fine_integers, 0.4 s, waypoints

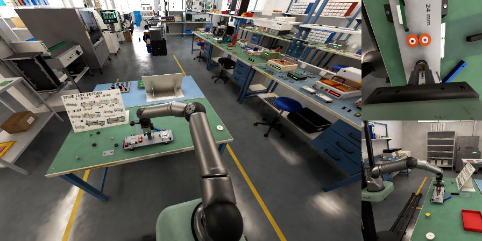R 619 238 853, 0 0 -100, 100 0 0, 14. Base. Camera 12 132 1566, 70 -16 -70, -22 -98 0
61949,23820,85254,22204,22222,-4,1361,0,0,0

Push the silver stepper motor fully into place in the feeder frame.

61711,23776,85145,22190,22214,44,0,1,6,0
